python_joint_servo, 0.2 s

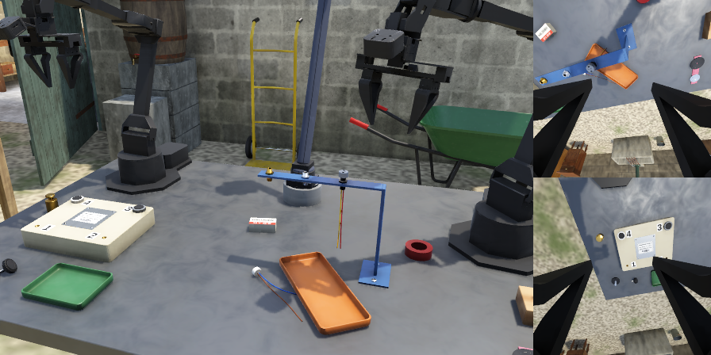R joints -1 -20 91 2 109 1, 300 -467 323, 0 4 -100, 2 100 4, 66. L joints 48 -15 92 -3 94 33, 271 248 302, 15 -9 -98, 26 96 -5, 65. Camera 1029 362 507, -84 -38 -38, -41 91 -1
right.servo_j([-0.019, -0.343, 1.586, 0.040, 1.895, 0.017])
right.gripper.move(0.066)
left.servo_j([0.846, -0.261, 1.597, -0.052, 1.637, 0.576])
left.gripper.move(0.065)

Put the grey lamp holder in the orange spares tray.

left.servo_j([0.947, -0.234, 1.646, -0.093, 1.528, 0.622])
left.gripper.move(0.052)
